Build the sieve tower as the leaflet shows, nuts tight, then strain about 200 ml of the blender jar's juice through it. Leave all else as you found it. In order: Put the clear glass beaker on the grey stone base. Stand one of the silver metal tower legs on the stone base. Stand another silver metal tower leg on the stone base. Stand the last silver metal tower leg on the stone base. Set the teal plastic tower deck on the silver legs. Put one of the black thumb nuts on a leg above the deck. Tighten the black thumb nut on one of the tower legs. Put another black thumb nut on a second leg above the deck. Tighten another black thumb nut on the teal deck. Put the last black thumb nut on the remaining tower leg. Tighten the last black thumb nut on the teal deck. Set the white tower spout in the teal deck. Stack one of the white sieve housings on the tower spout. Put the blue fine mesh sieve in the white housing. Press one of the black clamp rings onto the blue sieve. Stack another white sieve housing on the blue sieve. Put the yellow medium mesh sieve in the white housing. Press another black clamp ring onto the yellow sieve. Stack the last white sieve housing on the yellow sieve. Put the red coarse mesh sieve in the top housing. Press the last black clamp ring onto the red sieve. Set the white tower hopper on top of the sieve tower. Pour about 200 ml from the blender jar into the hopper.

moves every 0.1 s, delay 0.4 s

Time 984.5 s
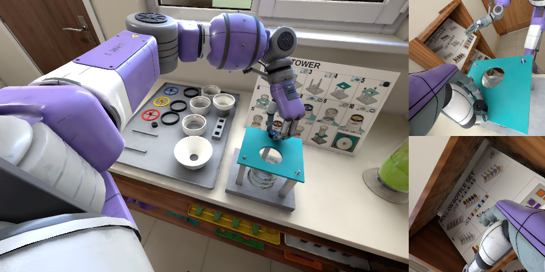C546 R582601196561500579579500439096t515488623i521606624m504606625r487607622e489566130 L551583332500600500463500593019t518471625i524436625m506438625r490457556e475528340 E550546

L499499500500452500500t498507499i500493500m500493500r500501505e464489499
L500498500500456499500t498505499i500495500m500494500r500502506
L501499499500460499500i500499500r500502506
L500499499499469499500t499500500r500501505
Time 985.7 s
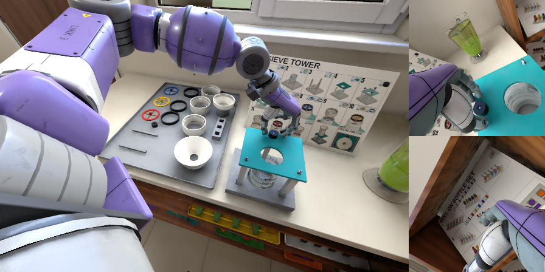C546 R582601196561500579579500439096t515488623i521606624m504606625r487607622e489566130 L551583332501600500401501511036t516479624i524428625m506428625r490460566e455519339 E550546

L500499500500500500500e497522500
Le498522500
L500501500e499521500
Le500523499
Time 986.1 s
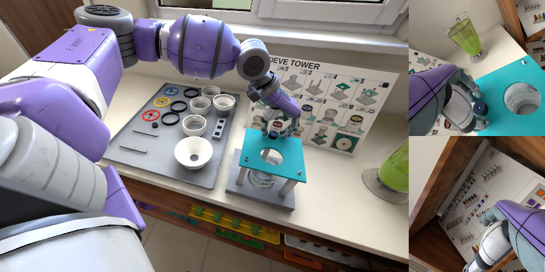C546 R583602196561500579579500439096t515488623i521606624m504606625r487607622e490567130 L551584332500600500401500510036t516479624i524428625m506427625r490460566e454525340 E550546

Le501523498
Le502523497
Le502525496
Le503524496
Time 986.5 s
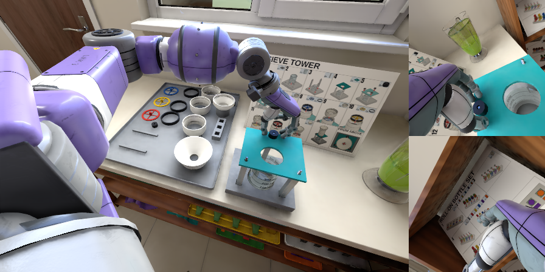C546 R582601196561500579579500439096t515488623i521606624m504606625r487607622e489567130 L551583332500600500401500510036t516479624i524428625m506427625r490460566e453534340 E550546

Le505525495
Le506526494
Le508528492
Le510530491
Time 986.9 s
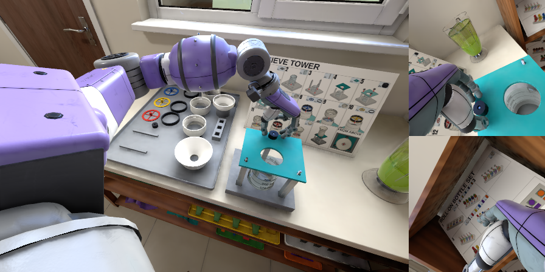C546 R583602196561500579579500439096t515488623i521606624m504606625r487607622e490567130 L551584332500600500401500510036t516479624i524428625m506427625r490460566e454545339 E550546

Le512530489
Le515531487
Le517530485
Le519530483
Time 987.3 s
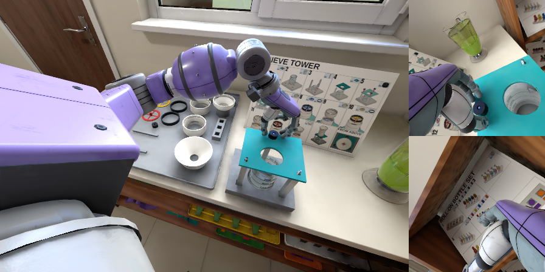C546 R583602196561500579579500439096t515488623i521606624m504606625r487607622e490567130 L551584332500600500401500510036t516479624i524428625m506427625r490460566e456556336 E550546

Le516522486
hold
hold
hold
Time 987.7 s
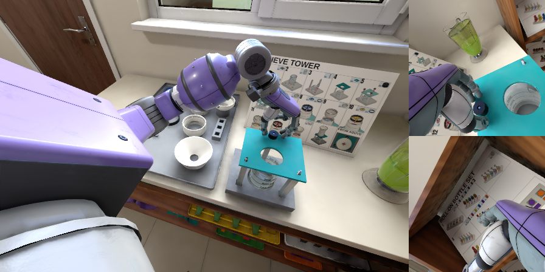C546 R583602196561500579579500439096t515488623i521606624m504606625r487607622e490567130 L551583332500600499401500510036t516479624i524428625m506427625r490460566e462569330 E550546

L500489500
L497478500
L483478500500502500500
L467485501500503500500
